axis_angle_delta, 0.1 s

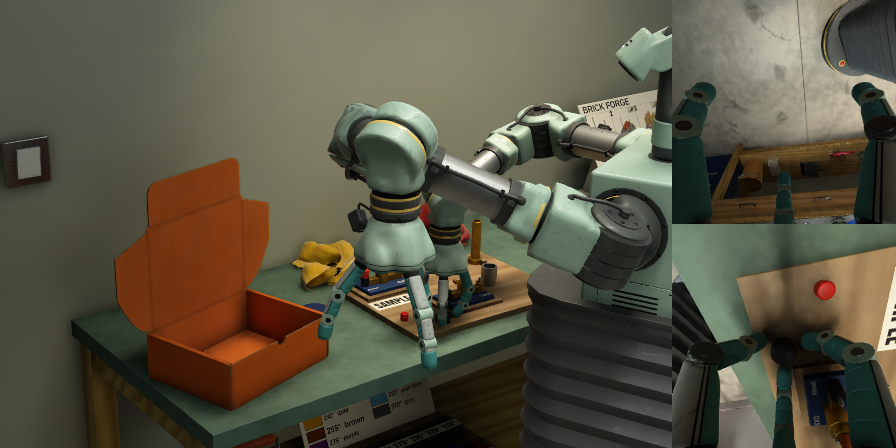R 455 -104 34, 0 0 -100, 44 -90 0, 42, tips 0 -29 146, 25 15 146, -26 15 146. L 183 582 334, 0 0 -100, 0 -100 0, 142, tips 0 82 147, 71 -41 147, -71 -41 147. Base. Camera -419 1669 913, 50 -80 -33, -85 -53 0

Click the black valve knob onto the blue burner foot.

right position: 0.0 0.0 -0.2; rotation: 0.28 -0.89 -0.37 0.1; gripper: 4.2; thumb: 0.0 0.0 0.0; index: 0.0 -0.1 0.0; middle: 0.0 0.0 0.0
left position: 0.0 0.0 0.0
base: 0.0 0.0 0.0
